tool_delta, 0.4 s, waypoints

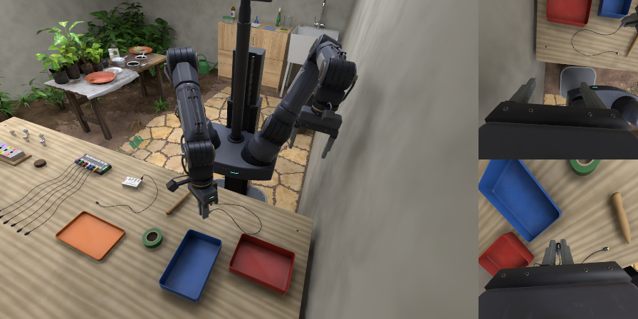R -74 625 428, 3 98 -18, -58 17 80, 10. L 238 420 533, -8 99 -11, -94 -4 33, 90. Camera 1515, 4 67 74, 100 -7 0

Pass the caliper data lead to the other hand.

R499485424524509476490 L531518451493520507487
